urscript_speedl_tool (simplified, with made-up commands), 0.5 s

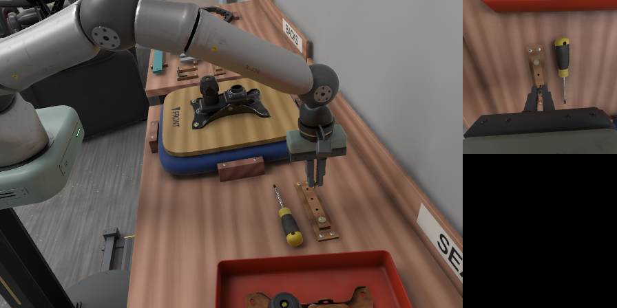R 121 530 619, 0 100 0, -100 0 -6, 9. Base. Camera 624, -7 58 81, 99 11 0

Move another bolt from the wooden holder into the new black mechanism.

speedl(in_tool([-0.210, 0.030, -0.050, -0.01, 0.00, -0.38]), a=5)
rq_move(255)
set_base([0.000, 0.000, 0.000])
